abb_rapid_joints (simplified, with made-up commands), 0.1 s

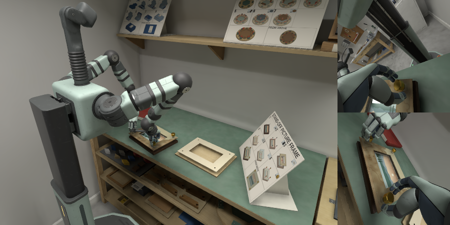R joints 115 29 24 143 11 54 -41, 348 -128 933, 1 1 -100, 91 41 1, 36, tips 13 15 104, 20 64 105, 5 64 105, -8 34 55. L joints 119 -1 9 102 -23 -42 -125, 367 87 934, 0 1 -100, 80 60 1, 36, tips 12 -15 104, 20 -64 106, 5 -63 106, -9 -33 55. Torso joints 826. Base. Camera -343 -886 1617, 66 61 -43, 68 -74 -1
T_ROB_R: MoveAbsJ [115.0,28.8,24.1,142.6,11.1,53.6,-41.2], v10, fine, tool0;
T_ROB_R: g_MoveTo 36.2;
T_ROB_R: Set_thumb [12.9,14.9,104.1];
T_ROB_R: Set_index [19.5,63.8,105.3];
T_ROB_R: Set_middle [5.0,63.8,104.8];
T_ROB_R: Set_ring [-8.5,33.5,55.1];
T_ROB_L: MoveAbsJ [118.6,-0.5,8.9,102.2,-22.6,-41.9,-124.9], v10, fine, tool0;
T_ROB_L: g_MoveTo 36.1;
T_ROB_L: Set_thumb [12.0,-14.8,104.1];
T_ROB_L: Set_index [19.9,-63.6,105.6];
T_ROB_L: Set_middle [5.3,-63.4,105.6];
T_ROB_L: Set_ring [-8.7,-33.4,55.3];
Set_torso [825.7];
Set_base [0.0,0.0,0.0];

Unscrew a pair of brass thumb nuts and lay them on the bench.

T_ROB_R: MoveAbsJ [115.1,28.7,24.1,142.5,11.2,53.5,-41.2], v10, fine, tool0;
T_ROB_R: g_MoveTo 33.3;
T_ROB_R: Set_thumb [12.9,17.0,104.1];
T_ROB_R: Set_index [19.5,60.8,105.3];
T_ROB_R: Set_middle [4.9,61.8,104.8];
T_ROB_R: Set_ring [-8.5,34.3,55.3];
T_ROB_L: MoveAbsJ [118.5,-0.5,8.9,102.1,-22.6,-41.9,-124.9], v10, fine, tool0;
T_ROB_L: g_MoveTo 31.8;
T_ROB_L: Set_thumb [13.0,-17.8,105.1];
T_ROB_L: Set_index [19.9,-59.6,105.6];
T_ROB_L: Set_middle [5.3,-60.4,105.6];
T_ROB_L: Set_ring [-8.8,-34.2,54.7];
Set_base [0.0,-0.1,0.0];
